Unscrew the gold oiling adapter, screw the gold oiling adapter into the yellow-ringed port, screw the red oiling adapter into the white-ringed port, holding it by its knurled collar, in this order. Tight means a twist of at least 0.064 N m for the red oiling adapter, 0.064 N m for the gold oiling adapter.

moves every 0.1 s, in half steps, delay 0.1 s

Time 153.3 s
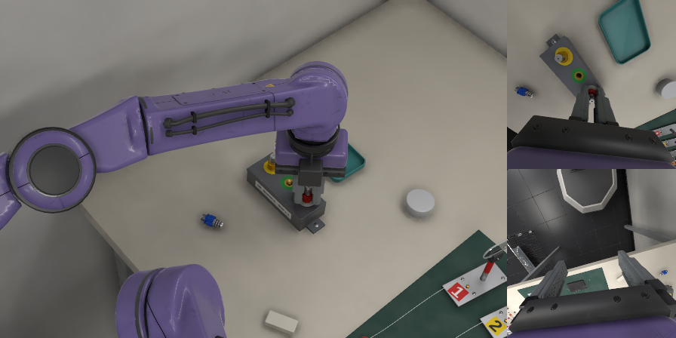C553 R488710330500600500445500584094e509642250 L528747427504600503598496483015e449686391

L500500500505630503500
L500500500505632503500
L500500500505632503500
L500500500507624502500
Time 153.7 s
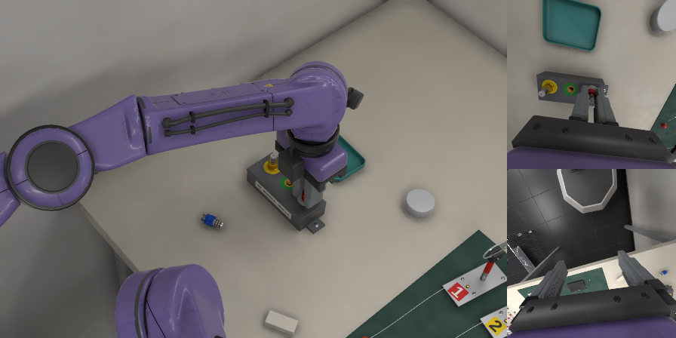C553 R488710330500600500445500584094e509642250 L528747427505600502553499415015e449686391

L500500500505584503500
L500498500502540501500
hold
hold
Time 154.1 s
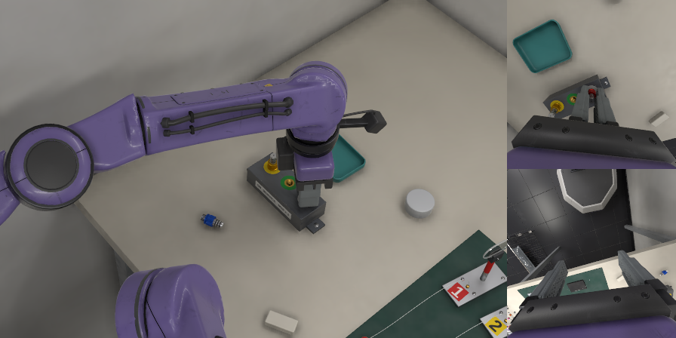C553 R488710330500600500445500584094e509642250 L528747427505600502509502400015e449687391

hold
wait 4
L500496500502500499510
L500496500502500499507
hold
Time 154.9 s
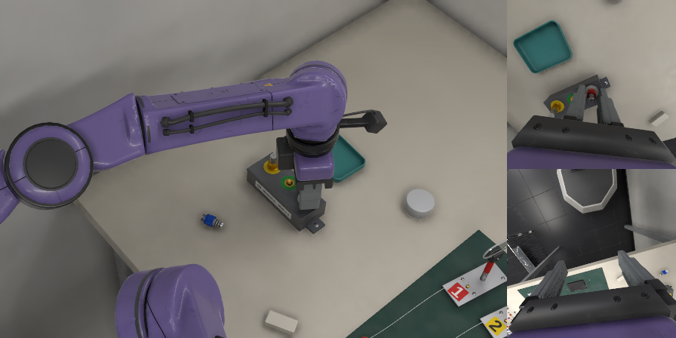C553 R488710330500600500445500584094e509642250 L528746427505600503509502400023e449686392

hold
L500502500498478501500
L500500500496434499500
L499500498495398497500
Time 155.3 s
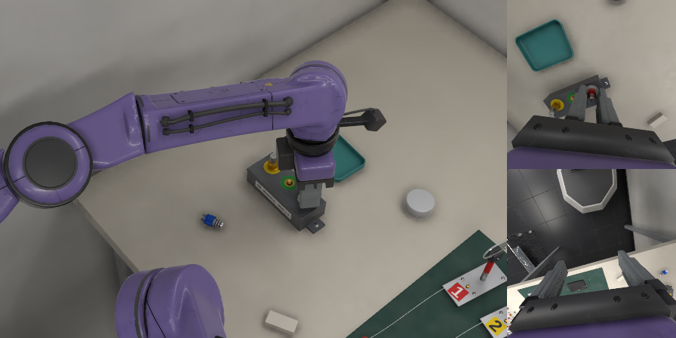C553 R488710330500600500445500584094e509642250 L528746427505600503516502401022e449686392

L500498500495380497500e498502501
L498500501495376497500
L498502501493374498500
L500500500495374497500
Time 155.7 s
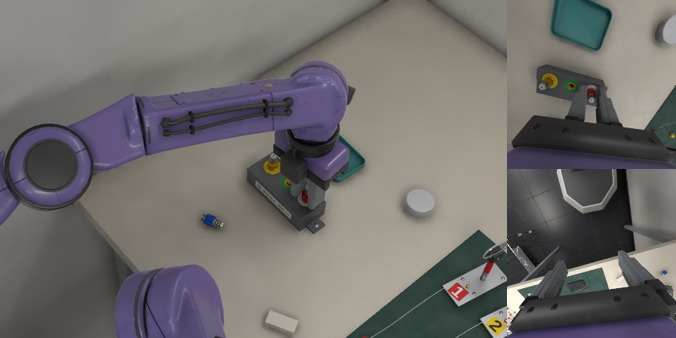C553 R488710330500600500445500584094e509642250 L528747427504600503579498439022e449687391

L501498498495374495500
L499498498495374495500
L498500501493374496500
L499500502493376498500
